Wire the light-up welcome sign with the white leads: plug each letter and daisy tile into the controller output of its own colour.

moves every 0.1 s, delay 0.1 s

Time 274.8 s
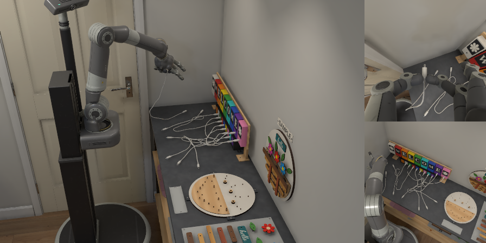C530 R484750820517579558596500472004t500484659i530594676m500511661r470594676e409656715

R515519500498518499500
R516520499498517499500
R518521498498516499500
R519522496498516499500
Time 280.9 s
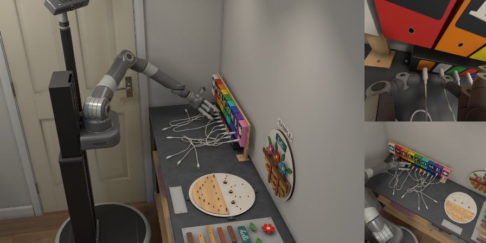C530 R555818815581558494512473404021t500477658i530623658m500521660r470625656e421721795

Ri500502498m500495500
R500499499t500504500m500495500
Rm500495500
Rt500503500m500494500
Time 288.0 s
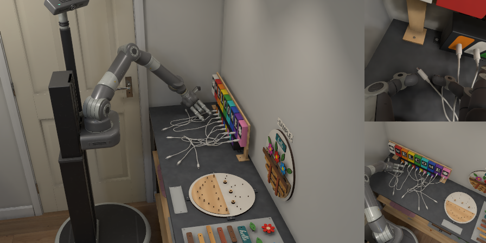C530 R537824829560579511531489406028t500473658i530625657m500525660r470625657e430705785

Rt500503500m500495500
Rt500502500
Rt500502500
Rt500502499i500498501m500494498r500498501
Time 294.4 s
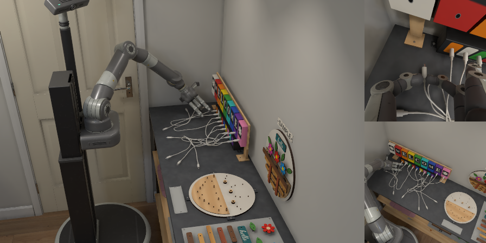C530 R535817829561579506529484406004t500484659i530608671m500511660r470601674e425702785

hold
Ri500499500
R500490498500502501500
R500469495501507503500i500498501r500499500e502481486
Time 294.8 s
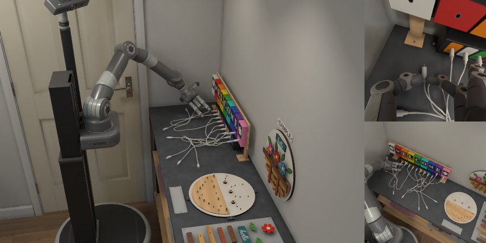C530 R535816828561579505528484405004t500484659i530607670m500511660r470599675e425701784

R503455493502510504500i500495503e504475481
R508456492502510504500t500512493i500494503m500482489r500499500e506481483
R513466494501509503500t500514492m500479487r500498501e509489487
R517476496501507502500t500515491i500497502m500478486e513497491
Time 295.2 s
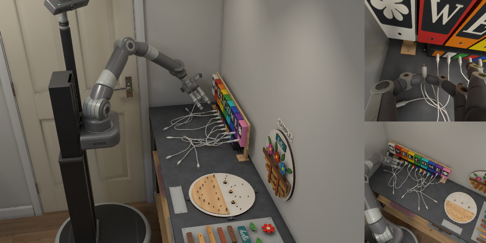C530 R537800826558582500516488402004t500484659i530602673m500511660r470597675e427694778

R520485498501505502500i500496502m500479487e515504496
R521494500t500512493i500495502m500483490r500497501
R518499502t500511493i500498501m500485491r500498500
R509500501i500498501
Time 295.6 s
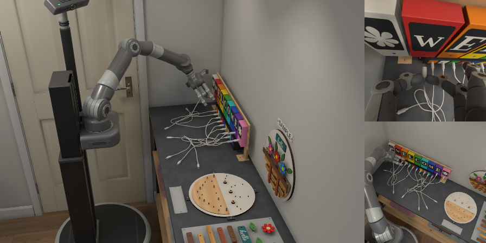C530 R546794825555583497510489401004t500484659i530597675m500511660r470594677e433695776

Ri500497501
Ri500498500
Ri500498500
hold
Ri500506497r500507497
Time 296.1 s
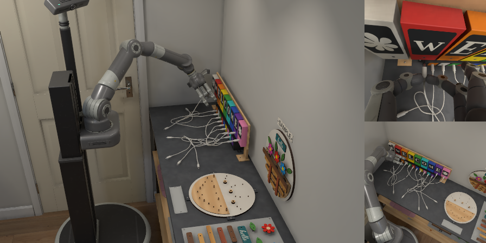C530 R547794825556583497510489401004t500484659i530594676m500511660r470594676e434696776

Ri500517491r500517491
Ri500518490r500518490
Ri500518489r500518489
R499500500i500515489r500515489
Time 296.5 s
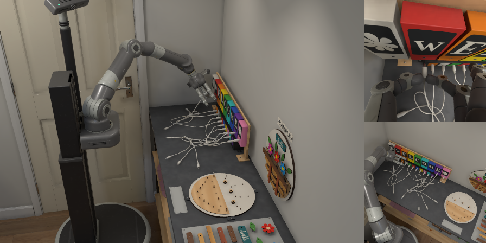C530 R547794825556583497510489401004t500484659i530610668m500511660r470610668e434696776

Ri500513490r500513489
R500500500
hold
Ri500501499
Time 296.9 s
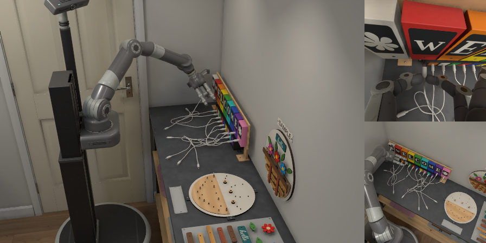C530 R547794825556583497511489401004t500484659i530626656m500511660r470625656e434696776

hold
hold
R506499501500499500500
R511499502
R511500502500499500500
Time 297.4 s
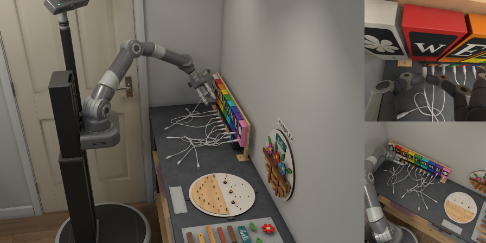C530 R549794826556583497511489401004t500484659i530625657m500511660r470626655e436697776

R507500501
R504499501
R504499500
R506499499
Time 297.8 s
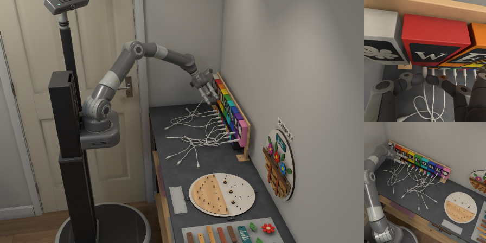C530 R551794826556583498512489401004t500484659i530624657m500511660r470626655e438699776

R506499498
hold
hold
hold
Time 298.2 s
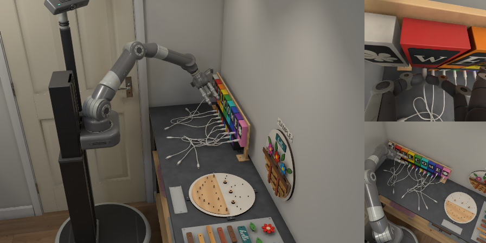C530 R552794826556583498512489401004t500484659i530624657m500511660r470626655e439699776

R498500498
R494500498
R491500498
R490500499
R493500500
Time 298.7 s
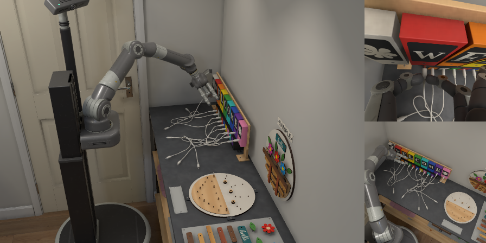C530 R550794825556583498512489401004t500484659i530624657m500511660r470626655e436697776

hold
hold
R500500500
R496501501500499500500
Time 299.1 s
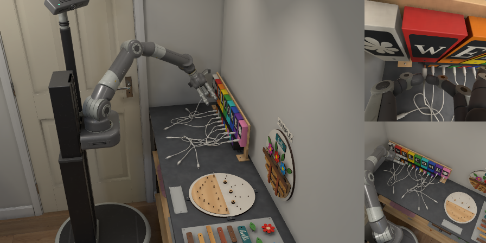C530 R549794826556583498512489401004t500484659i530624657m500511660r470626655e435697776

R481506504500492500500
R465511508500484499500
R460514511500480499500
R465516512501479499500
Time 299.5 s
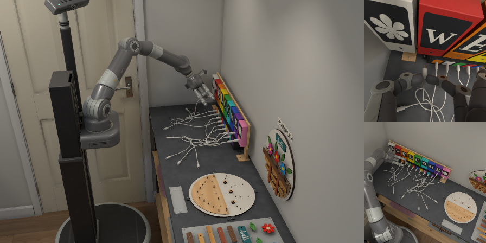C530 R541797828556583505524489404004t500484659i530624657m500511660r470626655e431692774

R473519513501478499500
R480520513501476499500
R486521514501475499500
R491523515501475499500
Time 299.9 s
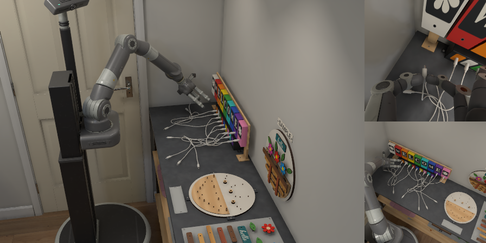C530 R527805834553581525556489418004t500484659i530624657m500511660r470626655e431687769

R493523515501476499500
R494521514502478500500
R498517511502482500500
R503515508501487500500
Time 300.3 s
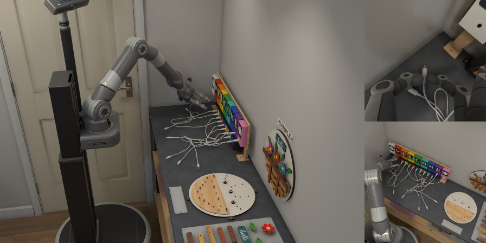C530 R523815842542580543581488443004t500484659i530624657m500511660r470626655e446690761

R507514504501493500500
R510512501
R510511500501499501500
R510510500
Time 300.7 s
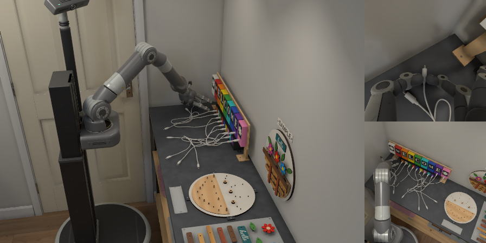C530 R526821844537579549588488453004t500484659i530624657m500511660r470626655e458697755

R506507499
R502501500
R500500500
hold
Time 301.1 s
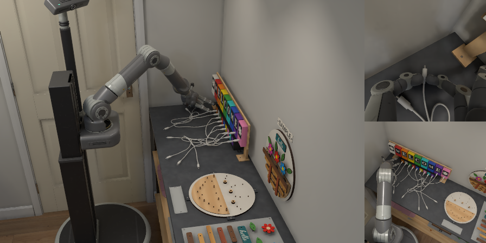C530 R528824844536579549588489453004t500484659i530624657m500511660r470626655e460699755

Rt500508495m500488493
Rt500503498i500501499m500496498
Rt500499500i500501500m500501500
R499500500t500498500i500501500m500502500
Rt500496500m500504500
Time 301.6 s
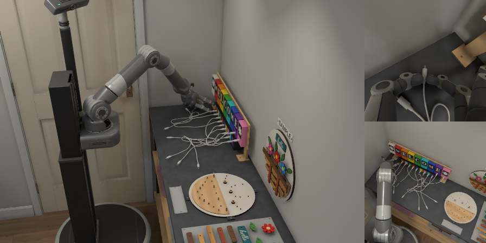C530 R528824844536579549588489453004t500484659i530624657m500511661r470626655e460699755

Rt500495500m500506500
Rt500494500m500509500r500499501
Rm500507500
Rt500497499m500504500
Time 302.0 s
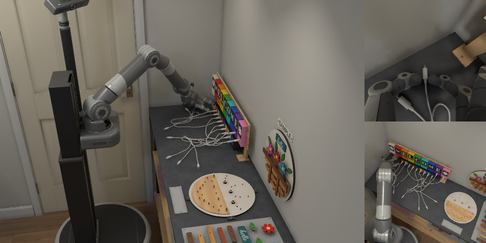C530 R528824844536579549588489453015t500479659i530625657m500517660r470626655e460699755

Rt500499499
Rr500500501
R500500500
hold
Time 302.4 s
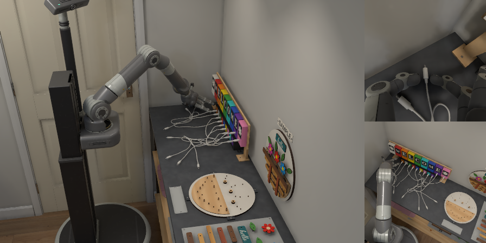C530 R528824844536579549588489453021t500477658i530625657m500521661r470625656e460699755

hold
hold
R501500499
hold
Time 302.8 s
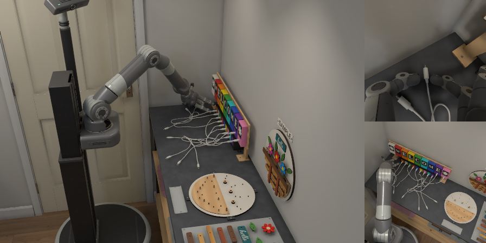C530 R528824844536579549588489453021t500477658i530625657m500521661r470625657e460699755

hold
hold
hold
R501502500499500499500
R502504500499499498500
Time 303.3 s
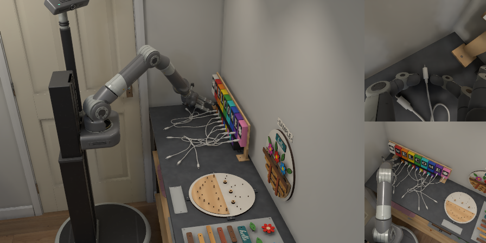C530 R528824844536579549588489453021t500477658i530625657m500521661r470625657e460699756

R502503500
hold
hold
Rt500500501
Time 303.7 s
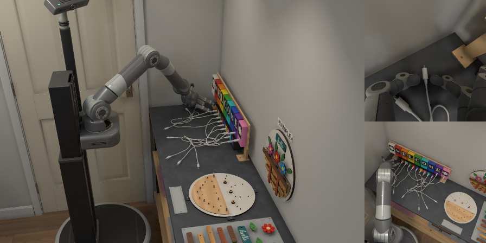C530 R529824844537579549588487454021t500477657i530624657m500521661r470625657e460700756

Rt500504501m500495500
hold
Rt500504500m500494499
Rt500504500m500494499
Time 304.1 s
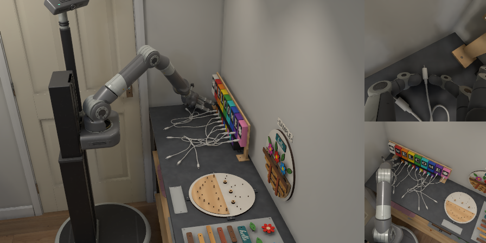C530 R529824844537579549588487454014t500480658i530624657m500517661r470625657e460700756

Rm500495500
Rt500503500m500495500
Rt500500501m500500501
Rt500505497i500498501m500490494r500498502
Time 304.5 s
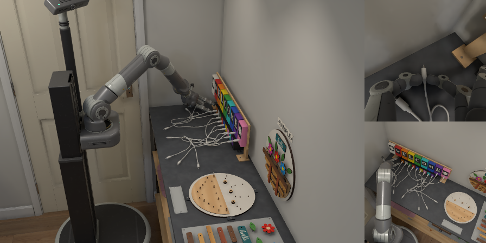C530 R529825844537579549588487454007t500482658i530624657m500512661r470625657e460700756

Rt500512492i500495504m500479485r500494505
Rt500518488i500492507m500472478r500492507
R500500500i500493506m500473480r500492506
R500496500t500519488i500494504m500471479r500492506
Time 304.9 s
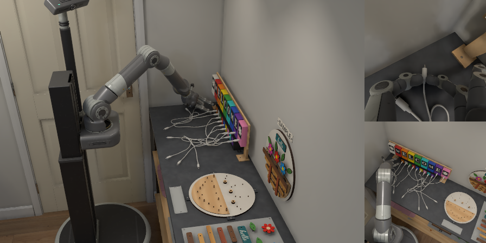C530 R529825844537579549588487454004t500483658i530615665m500511659r470618663e460700756

R500491500i500495504r500492506
R499489500t500518489i500497502m500473481r500492505
R500488499t500515491i500498501m500477485r500492505
R500489499t500511493i500496502m500482489r500492505
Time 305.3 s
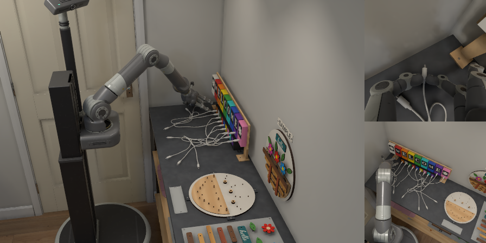C530 R529821844537579549588487454004t500484658i530608670m500511660r470609669e459698755

R500489500t500509494i500496503m500486491r500492505
R500493501i500495503r500492505
Ri500497502r500495503
Ri500500499r500498501
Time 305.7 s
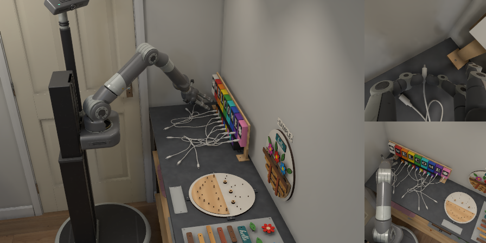C530 R529817844537579549588487454004t500484658i530603673m500511660r470600675e459696753

hold
R499499498500502500500i500500499
R497492493499510501500i500495502
R494484489499518501500i500493503e462481522
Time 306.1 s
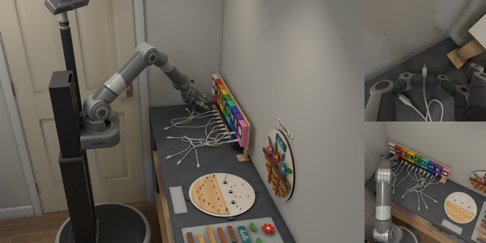C530 R529817843538580547586487451004t500484658i530602673m500511660r470599675e458695754

R495478485499523501500t500512493i500493503m500481488e455481524
R500475479499528501500t500514491m500478485
R503473480499529501500t500516490m500476483
R509474479499529502500t500517488m500473480
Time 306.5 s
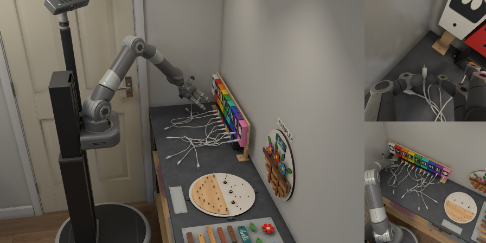C530 R528808836550581531564489424004t500484658i530595676m500511660r470599675e440687763

R515476480499528502500t500519487m500471478
R520477482499526501500
R522480487499523501500
R525485492499518501500
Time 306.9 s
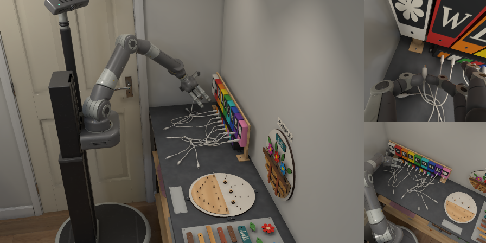C530 R535797827556582508529490405004t500484658i530595676m500511660r470599675e431686769

R527491496499512501500
R527497500500507500500
R521500501t500516489i500498501m500474482r500499500
Rt500513491i500494503m500479486r500496502
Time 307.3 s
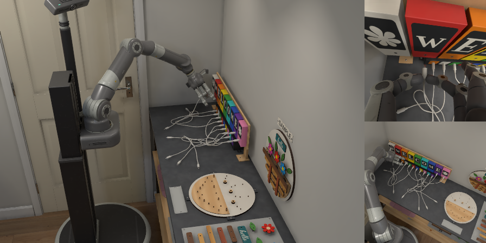C530 R546794825556583499513490401004t500484658i530595676m500511660r470599675e436693772

R502500500500500500500t500510493i500494503m500484490r500495502
Rt500509494i500498501m500486491
R500500499i500502499r500499500
Ri500514494r500514492
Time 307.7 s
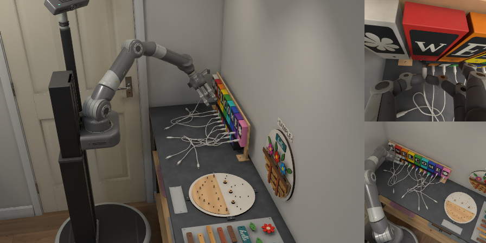C530 R547795825555583499513490401004t500484658i530591678m500511660r470594677e437695773

Ri500518490r500518490
R500500500i500518490r500518489
Ri500517489r500517488
Ri500516488r500516488
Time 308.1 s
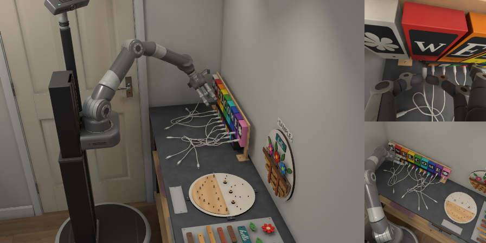C530 R547794825556583499513490401004t500484658i530612667m500511660r470615665e437695773

Ri500514489
Ri500510492
Rr500502498
hold
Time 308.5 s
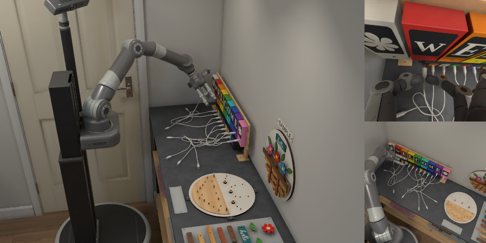C530 R547794825556583499513490401004t500484658i530627655m500511660r470626656e437695773

hold
R506499502
R511498503
R511499502
R508500500
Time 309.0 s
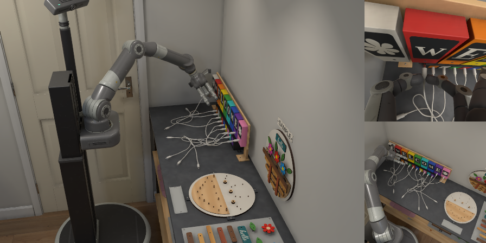C530 R550794826556583499513490401004t500484658i530627655m500511660r470626656e440697773

R505500500
R504499500
R506499499
R506499499
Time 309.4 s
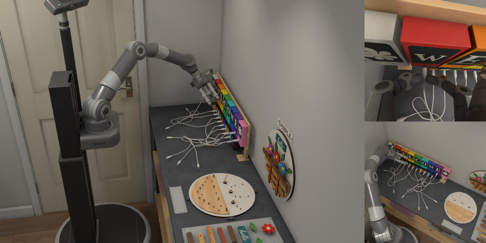C530 R552794826555583499513490401004t500484658i530627655m500511660r470626656e441698773

hold
hold
hold
hold
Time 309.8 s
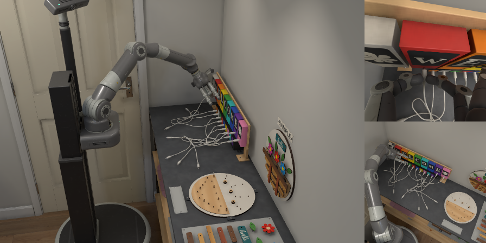C530 R553794826555583499513490401004t500484658i530627655m500511660r470626656e441698773

R498500499
R495500499
R491500498
R489500498
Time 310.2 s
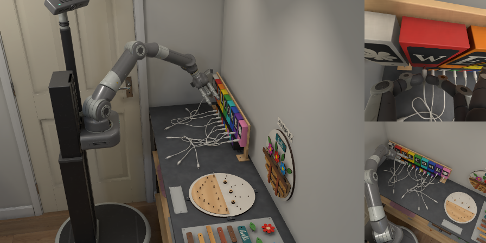C530 R552794826556583499513490401004t500484658i530627655m500511660r470626656e441697773

R492500500
hold
hold
hold
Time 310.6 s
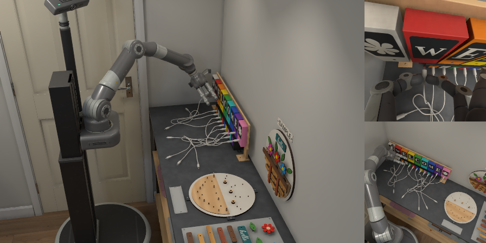C530 R549794826556583499513490401004t500484658i530627655m500511660r470626656e438696773

R480506504500492500500
R462512508500483499500
R458513510500480498500
R464515511501479499500
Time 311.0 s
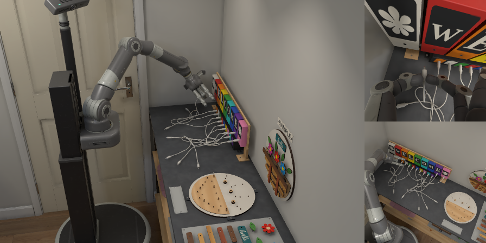C530 R539797829556582508529489405004t500484658i530627655m500511660r470626656e434691771

R473519513501478499500
R480520513501477499500
R485521515501475500500
R490522515501474500500
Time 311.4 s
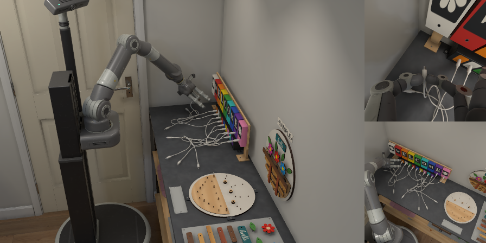C530 R527806835551581528560489421004t500484658i530627655m500511660r470626656e433686767

R493522515502475500500
R494521515502478500500
R498518512502482500500
R502516508502487500500
